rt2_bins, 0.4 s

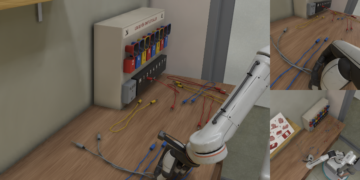R 487 358 3, 45 13 -88, 27 -96 -1, 0, tips 25 56 155, 27 74 157, 9 63 96, -14 59 85, -30 57 77. Base. Camera 173 1243 684, 39 -84 -37, -90 -43 4

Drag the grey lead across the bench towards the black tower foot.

0 126 128 128 128 128 128 235 128 115 129 126 142 129 128 127 135 128 126 134 128 128 133 128 128 128
